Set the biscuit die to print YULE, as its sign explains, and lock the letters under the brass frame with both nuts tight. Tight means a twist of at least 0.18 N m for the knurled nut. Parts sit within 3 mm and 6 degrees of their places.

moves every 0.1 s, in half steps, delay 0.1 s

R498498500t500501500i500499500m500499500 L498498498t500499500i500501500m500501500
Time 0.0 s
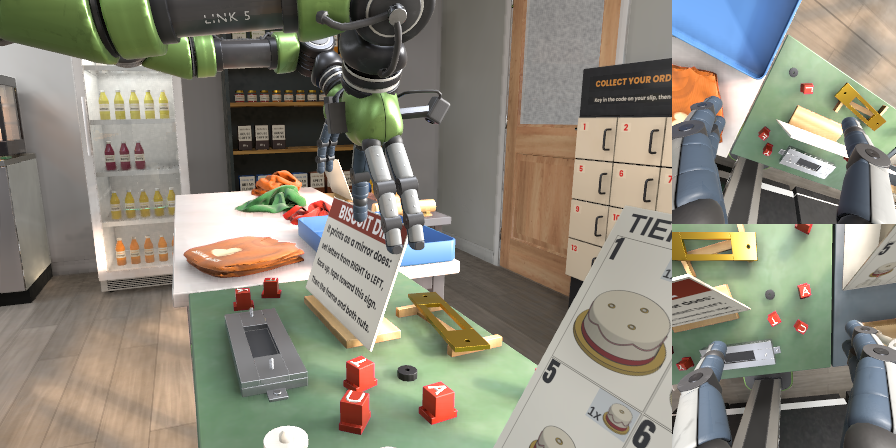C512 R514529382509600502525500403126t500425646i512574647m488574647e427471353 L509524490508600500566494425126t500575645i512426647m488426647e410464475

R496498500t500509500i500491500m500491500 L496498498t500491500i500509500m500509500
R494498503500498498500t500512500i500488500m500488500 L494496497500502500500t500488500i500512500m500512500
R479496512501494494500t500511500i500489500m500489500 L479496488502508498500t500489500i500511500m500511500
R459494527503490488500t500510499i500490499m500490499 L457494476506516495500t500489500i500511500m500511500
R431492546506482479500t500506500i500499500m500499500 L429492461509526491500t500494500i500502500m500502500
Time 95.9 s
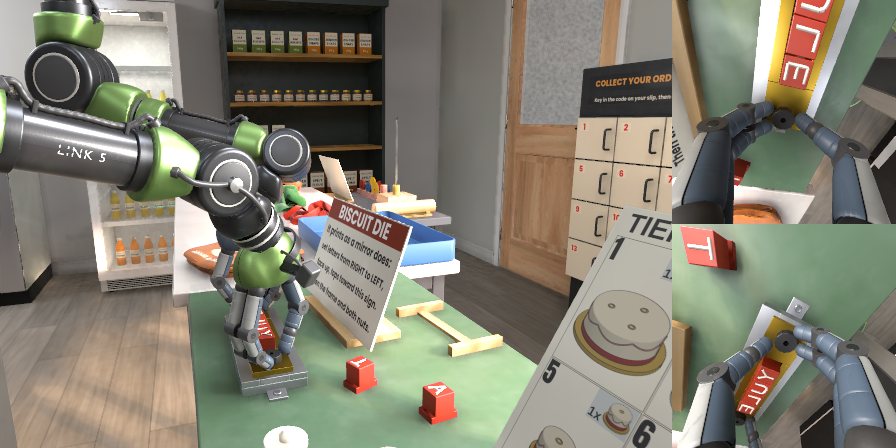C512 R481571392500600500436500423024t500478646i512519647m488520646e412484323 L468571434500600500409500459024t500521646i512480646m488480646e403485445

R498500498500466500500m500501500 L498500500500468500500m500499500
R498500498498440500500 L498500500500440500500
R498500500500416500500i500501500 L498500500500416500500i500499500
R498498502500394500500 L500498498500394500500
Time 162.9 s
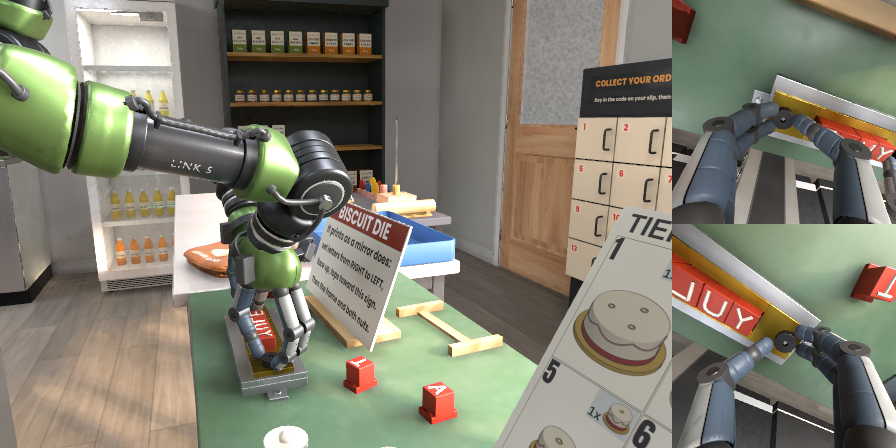C512 R481572392500600500584500447022t500480645i512519647m488520647e428485337 L468572434500600500553500415016t500518643i512486646m488484646e380480442

Rt500499500i500495500m500500499 Lt500473486i500524488m500525488
Rt500499500i500498500 Lt500478489m500524489
Rt500511496i500492497m500490498
Rt500523489i500483492m500481493 L498504498
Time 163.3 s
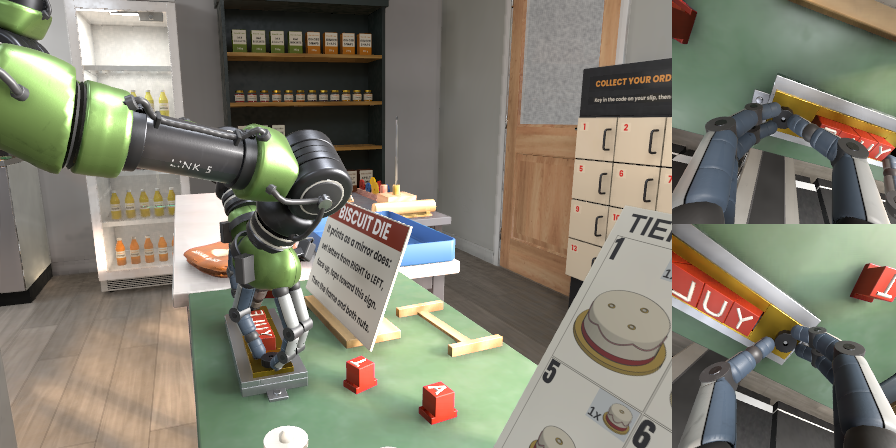C512 R480572392500600500584500446020t500480646i512516647m488519646e428485337 L468571434500600500553500415008t500512640i512488645m488486645e380480442

Rt500529484i500477489m500476490 Lt500477488
Rt500523489i500481492m500481493
Ri500481492m500480492
Rt500519491i500482492m500479491
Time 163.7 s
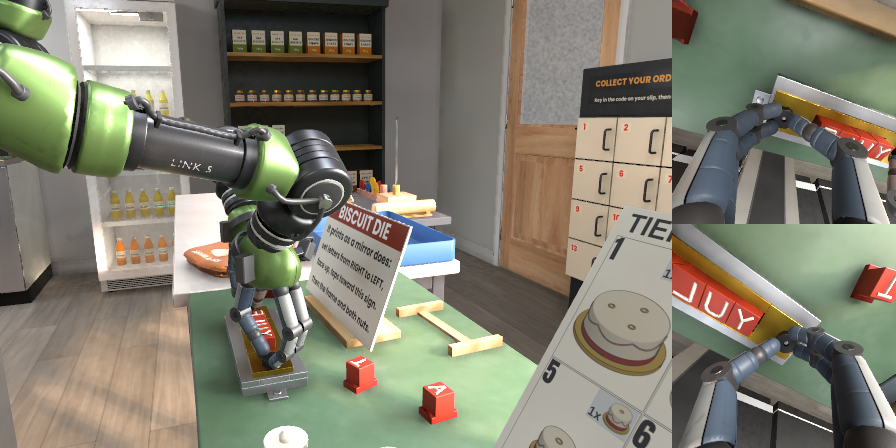C512 R481571392500600500584500446008t500489641i512512645m488516646e428485337 L468571434500600500553500415008t500513641i512489645m488487645e380480442

Rt500520490i500482491 L498506498500502500500
R498504498500502500500i500481491
R498504498498516500500t500521488m500479490 L498506498500518500500
R498504498498546500500t500522488i500480490m500478490 L498506498500546500500
R498504498500574500500 L498506496500576500500
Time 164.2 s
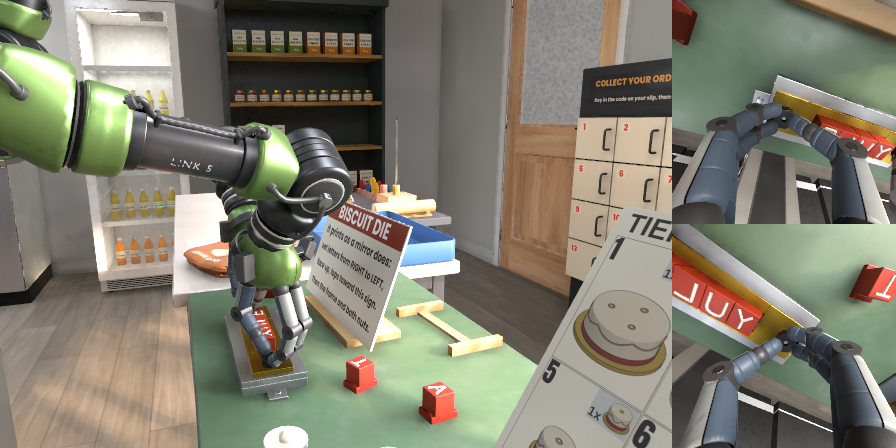C512 R481571392500600500584500445007t500489642i512512645m488515646e428485337 L468571434500600500551500414008t500513641i512489645m488487645e380480441

R498504498500594500500t500523487i500479489m500477489 L498506496500594500500
R498504498500602500500 L498506498500604500500
R498504498500606500500t500524486i500478489m500476489 L496506498500606502500
R498504498500608500500 L496506498500608502500
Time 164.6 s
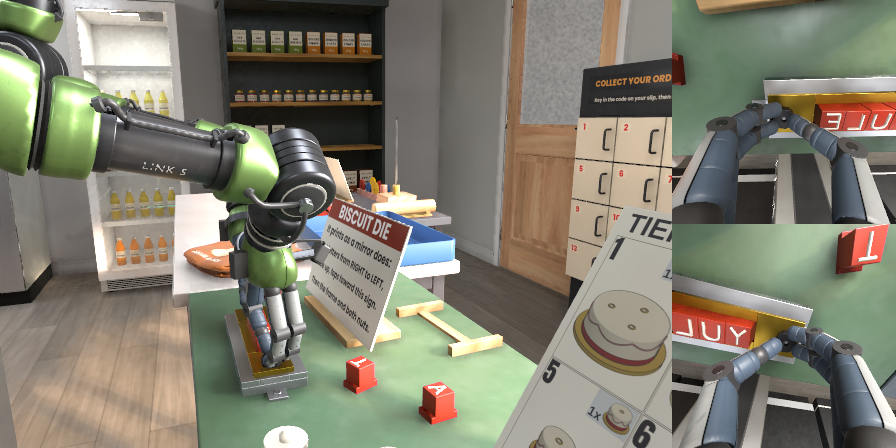C512 R481571392500600500554500416007t500489642i512512645m488515645e422485333 L468571434501600500512500401008t500513641i512489645m488487645e387482441

R498504498500608500500 L496506498500608502500
R498504498500608500500 L496506498500608502500
R496504498500608500500 L494506501500608502500
R496504498502606500500 L494506501500606502500
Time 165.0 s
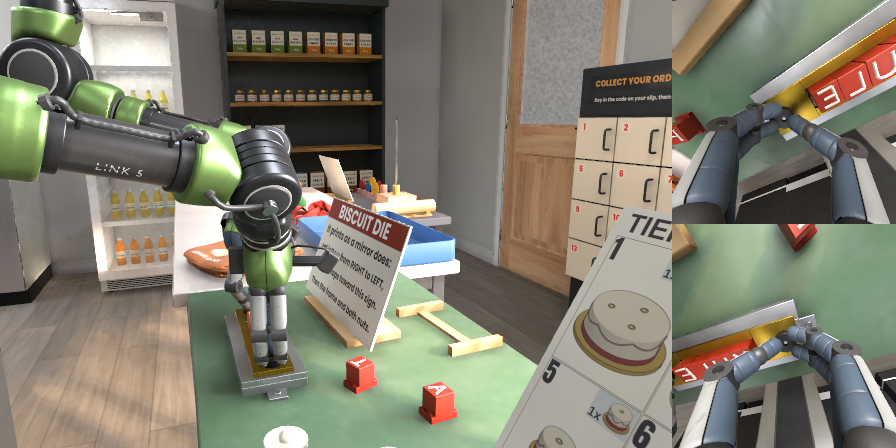C512 R481571392500600499501499400007t500489642i512512646m488515646e415485328 L468571434501600500457501410008t500513641i512489645m488487645e395484443

R496504498502602500500 L494506501500602502500
R496504500502590500500 L494506503500592502500
R496504500502564500500 L494506503500564502500
L494506503500538500500
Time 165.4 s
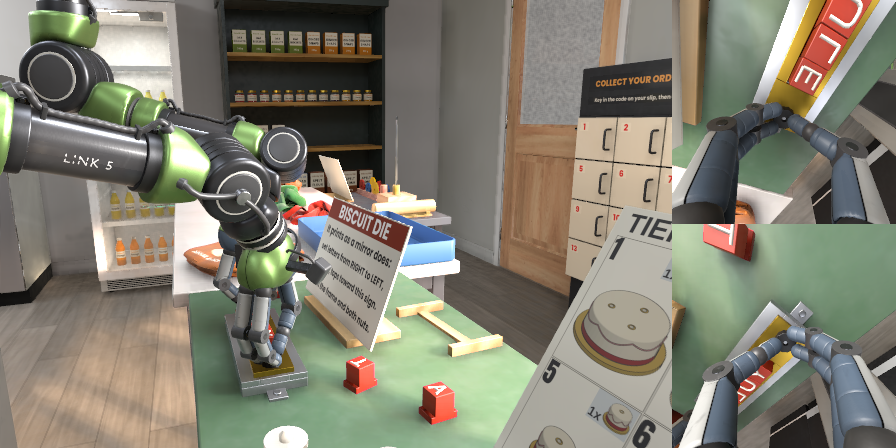C512 R481571391500600500449499414007t500489642i512512646m488515645e412484324 L468571434500600500417500445007t500513641i512489645m488487645e402485445

R496504502
hold
R496504502500504500500
hold
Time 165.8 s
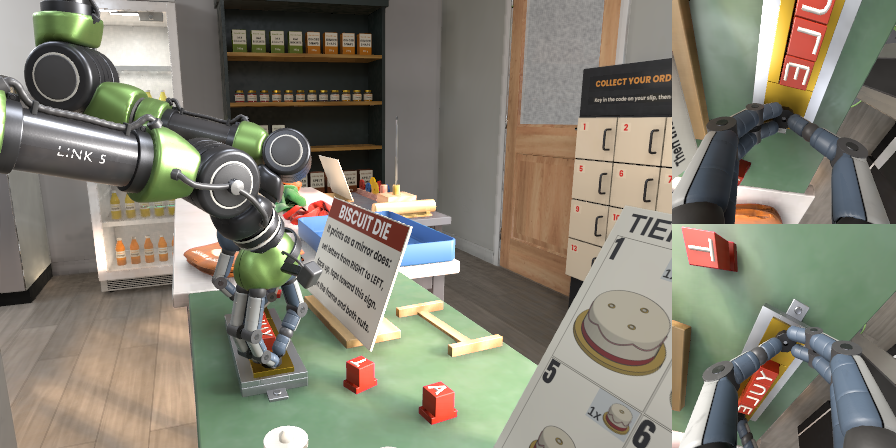C512 R481571391500600500437500422007t500489642i512512646m488515645e412484323 L468571434501600500409501458007t500513641i512489645m488487645e403485445

hold
hold
R496502500 L496504502t500478488
R498500500t500516492i500486493m500484493 L498502502t500485494i500513494m500514494
Rt500500501i500500499m500497499 L498500502t500500501i500499499m500501499
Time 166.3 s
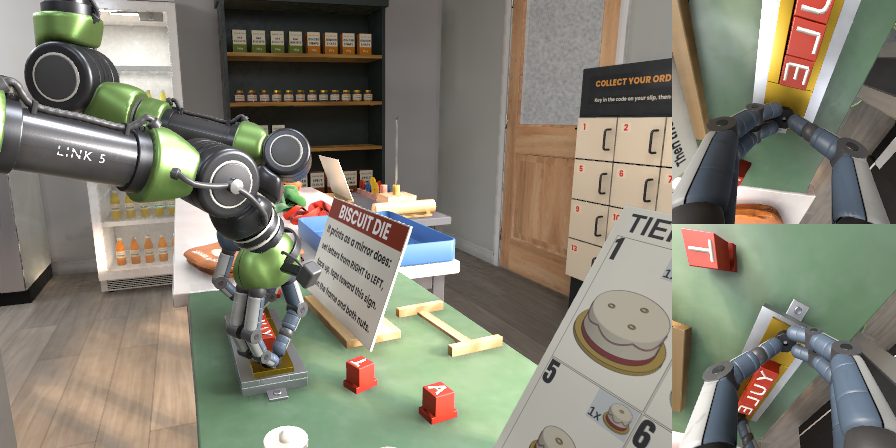C512 R481571391500600500437500423007t500489642i512512646m488515645e412484323 L468571434500600500409500459007t500513641i512489645m488487645e403485445

R500500500t500489504i500509501m500506501 Lt500509504i500490502m500492502
R500500500t500487504i500510501m500507501 L498500502t500511504i500488502m500490502
Rt500485504i500511502m500507501 Lt500512504i500487502m500490502
R498502502t500488503i500506501m500504501 L496504500t500512504i500494501m500495501
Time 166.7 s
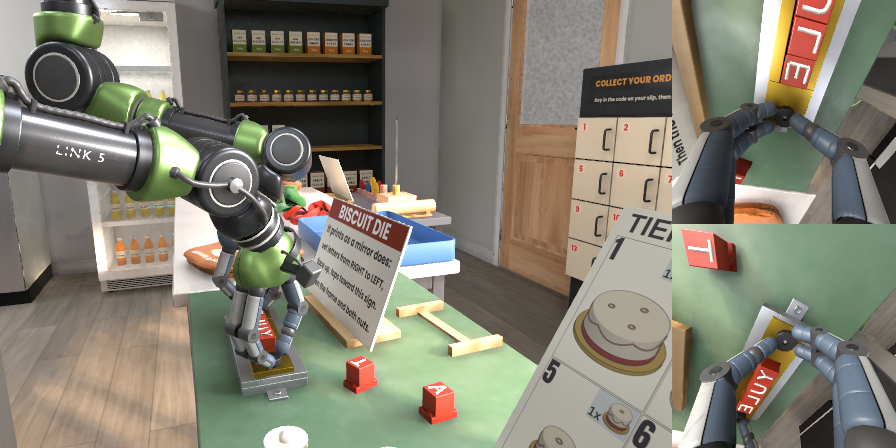C512 R481571391500600500436500423021t500480645i512519646m488520646e412484323 L468571434500600500409500459019t500517644i512481646m488481646e403485445

R496500502500496500500t500498500i500502500m500501500 L496504500500496500500t500507502i500499500m500499500
R494500501498472500500t500502500i500499500 L496500500500472500500t500500501
R496500500498444500500t500504499 L496500500500444500500t500497499
R496500500500418500500 L498500500500416500500
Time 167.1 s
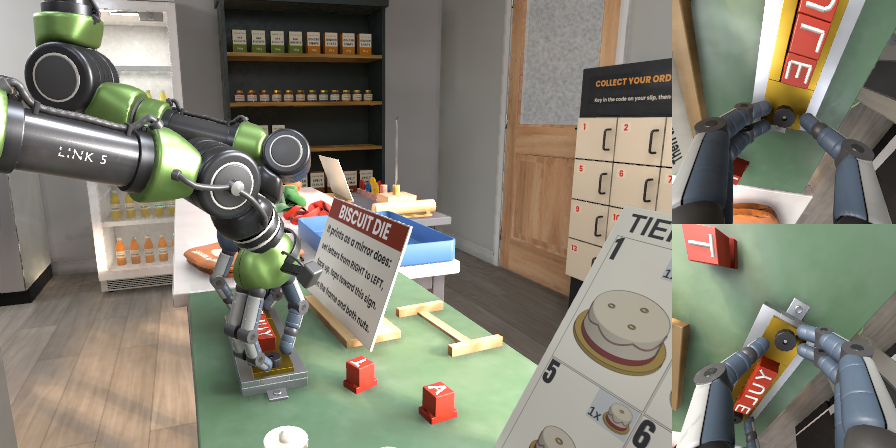C512 R481571391500600500441499419029t500476646i512522647m488522646e412484323 L468571434500600500412500453031t500526647i512478647m488478647e403485445

R498498502502398500500 L500500498500398500500
R498498504504384500500 L500500498500386500500
R500496504504376500500 L498498498500378500500
R500496504504374500500 L498498500498376500500
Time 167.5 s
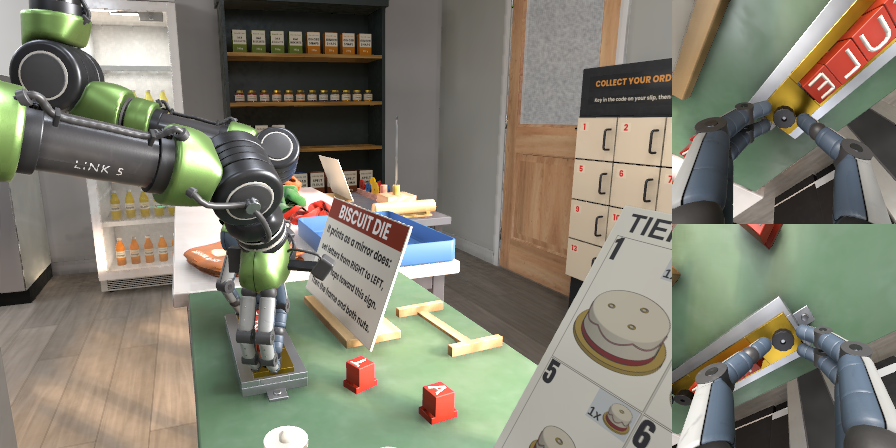C512 R480571391500600499489499401027t500477645i512521647m488522646e413484326 L468571434500600501447501415028t500523645i512478647m488478646e398484444

R500498502502374500500 L498498498498374500500
R498498502502374500500 L498500500498374500500
R498498500502374500500 L498500498500374498500
R498498500500388502500 L498500500500390498500
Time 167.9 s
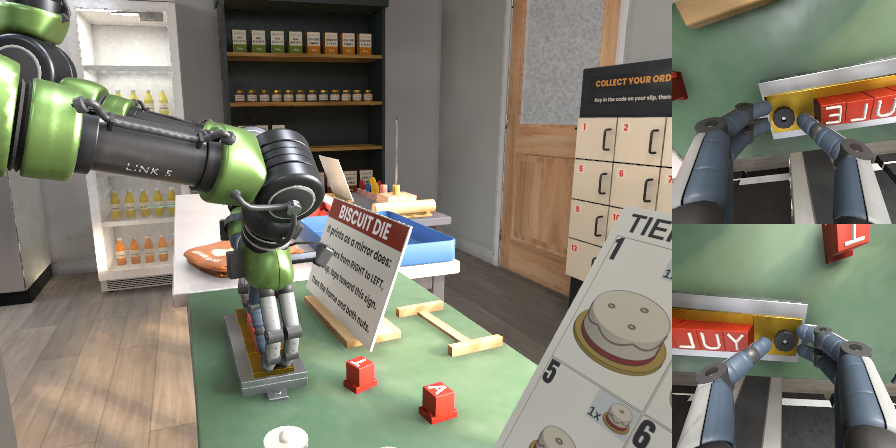C512 R481571392501600500553499415027t500477645i512521647m488522646e421485332 L468571434499600500512500401028t500523645i512478647m488478646e388482442

R498502500500420502500 L500500500500422498500
R498502500500454502500 L500502500500456498500
L500502500500480498500
L498502498
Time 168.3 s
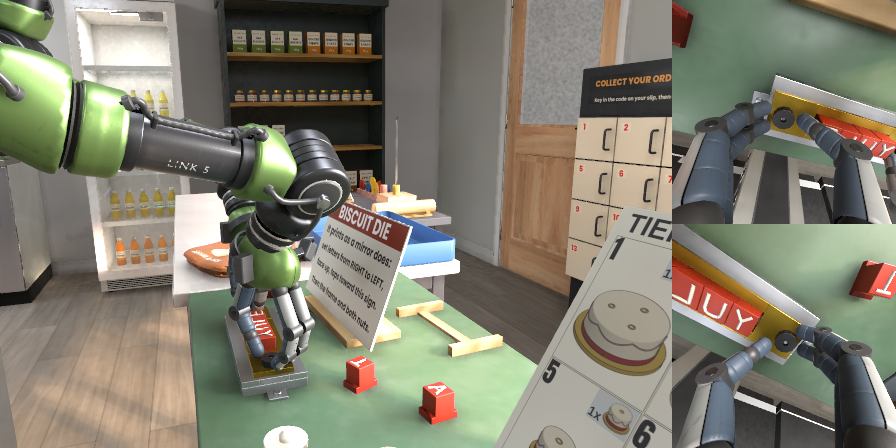C512 R480572392500600500583500445027t500477645i512521647m488521646e428485337 L468572434500600500551500414028t500523645i512478647m488478646e381480441

hold
Rt500505500i500495500m500495500 Lt500495500i500505500m500505500
hold
Rt500505500i500495500
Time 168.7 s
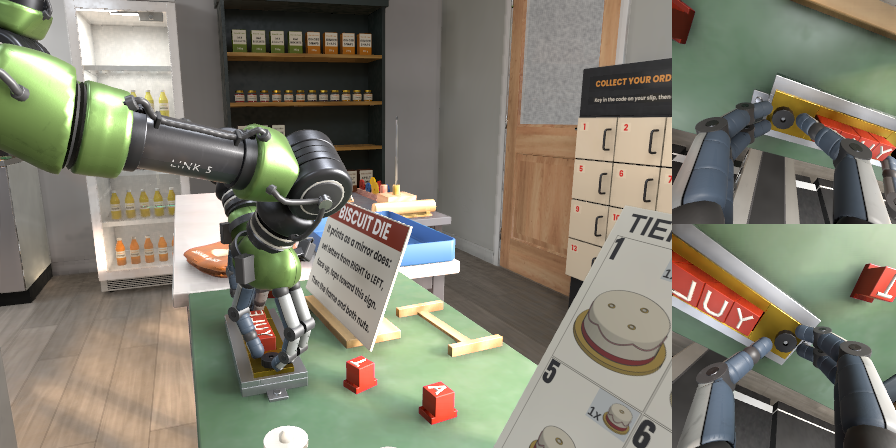C512 R480572392500600500585500447023t500479645i512520647m488520646e428485337 L468572434500600500553500415024t500521645i512480647m488480646e380480442

Rt500505500i500494500m500495500 Lt500500501i500505500m500504500
Rt500500499i500494500m500501500 Lt500501500i500501500m500505500
Rt500505498i500496499m500496499 L498502500t500489496i500509497m500508497
Rt500518492i500487494m500486494 Lt500476488i500519492m500517492
Rt500529485i500478489m500476490 Lt500465480i500527487m500525487
Rt500524488i500482491m500480492 Lt500467481i500528487
